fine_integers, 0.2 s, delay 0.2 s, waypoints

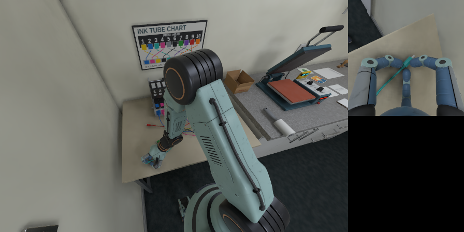R 292 276 858, -9 60 -79, 81 51 29, 18, tips 0 -16 132, 15 9 133, -14 10 132. Base. Head -14 52. Camera 42 191 1557, 60 -15 -78, -25 -97 0
29214,27636,85826,-11882,-23924,-7463,1844,0,-1649,13217,1546,896,13274,-1425,980,13215,0,0,0,-2509,8992

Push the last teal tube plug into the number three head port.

29239,27739,85530,-11940,-23845,-7612,611,0,-1044,13239,856,541,13275,-1125,680,13315,-13,17,0,-2601,8951
